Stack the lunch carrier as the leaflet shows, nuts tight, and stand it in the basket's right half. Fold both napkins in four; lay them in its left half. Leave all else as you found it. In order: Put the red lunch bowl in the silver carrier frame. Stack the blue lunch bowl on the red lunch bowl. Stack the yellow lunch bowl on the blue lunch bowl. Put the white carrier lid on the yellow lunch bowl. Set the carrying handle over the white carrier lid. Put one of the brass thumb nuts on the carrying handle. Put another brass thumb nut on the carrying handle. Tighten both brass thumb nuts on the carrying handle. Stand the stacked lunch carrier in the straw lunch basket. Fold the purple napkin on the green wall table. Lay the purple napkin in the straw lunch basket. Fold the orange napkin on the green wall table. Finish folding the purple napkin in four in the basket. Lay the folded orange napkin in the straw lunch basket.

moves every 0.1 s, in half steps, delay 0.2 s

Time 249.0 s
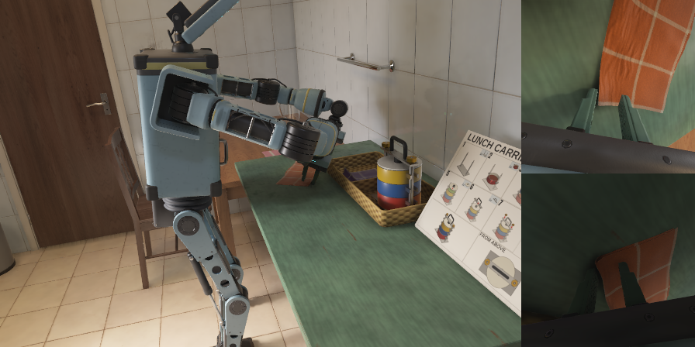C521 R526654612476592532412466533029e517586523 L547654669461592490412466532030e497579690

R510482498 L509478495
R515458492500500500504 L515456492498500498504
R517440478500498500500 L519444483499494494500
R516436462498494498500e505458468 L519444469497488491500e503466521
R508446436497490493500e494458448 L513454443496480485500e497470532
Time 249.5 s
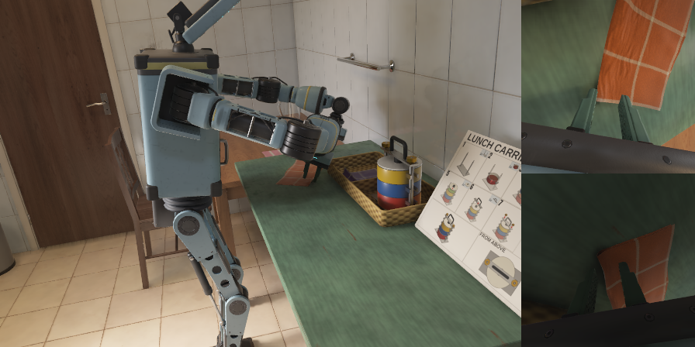C521 R529648611476592532412466533034e518582520 L550648668462592489411467531034e498576691

R500460411495488491500e480464430 L504468420495474479500
R495464400493486491500 L500476409493470477500
R492466398493486491500 L500482409493470477500
R493466400493486491500 L502488411497470477500
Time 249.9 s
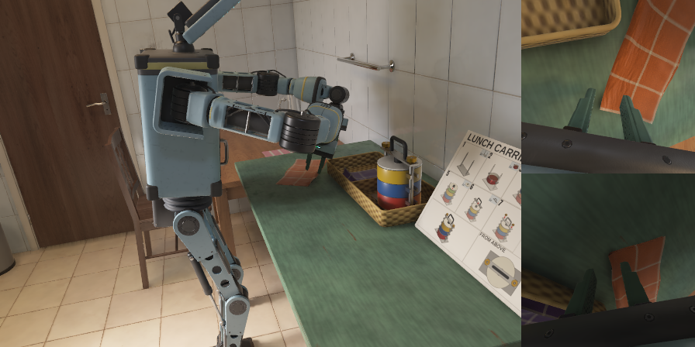C521 R531637595479594528408472527034e514573506 L552639654477596482403480517034e497571698

R495466400493486491500 L502490411499470478500
R493466400493486493500 L501496413499472478500e507492483
R495466400493484491500 L502500419499474478500e510490477
R507470414494480487500 L501500439501480482500
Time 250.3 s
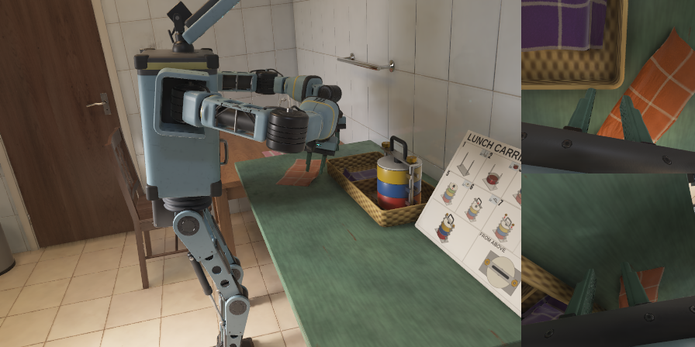C521 R529629573484596521404480518034e504567490 L553636635499598479400497494034e498570697

R522478435492478487500 L500502460500486490500
R542496492492478485500 L501500480501492494500
R559516550492480485500e553502553 L501500494500498498500
R562528580494484487500e569508575
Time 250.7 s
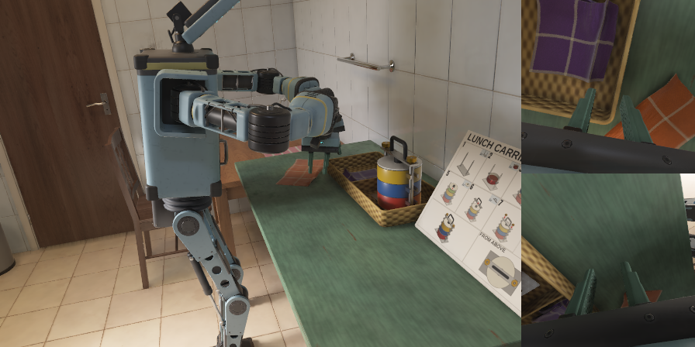C521 R533623556491599514401490504034e499564484 L553636623513597480402509481034e499569692

R559526588496486487500
R556530585498488490500
R556526583498488490500
R553526579498488490500
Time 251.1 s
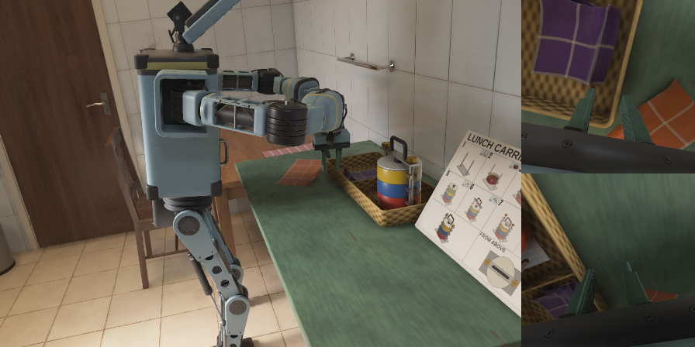C521 R546629574499599510400500491034e513566501 L553636623513597480402509480034e499569693

R547524574498488490500
R536520556499492492500
R523512536499494494500
R512506516
